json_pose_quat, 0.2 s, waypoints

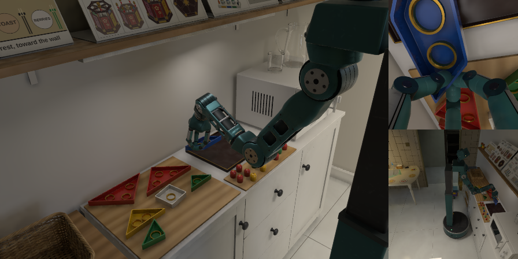R 596 25 892, 13 14 -98, -82 57 -2, 0, tips 0 -11 152, 6 3 151, -6 3 151. Base. Camera -306 685 1568, 71 -52 -47, -60 -80 -4
{"arm": {"position": [0.596, 0.025, 0.892], "rotation": [0.090, -0.463, 0.881, 0.033], "gripper": 0.000, "thumb": [0.000, -0.011, 0.152], "index": [0.006, 0.003, 0.151], "middle": [-0.006, 0.003, 0.151]}, "base": [0.000, 0.000, 0.000]}

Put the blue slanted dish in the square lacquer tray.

{"arm": {"position": [0.641, -0.012, 0.881], "rotation": [0.092, -0.454, 0.886, 0.027], "gripper": 0.022, "thumb": [0.000, 0.013, 0.137], "index": [-0.020, -0.012, 0.129], "middle": [0.020, -0.012, 0.129]}}
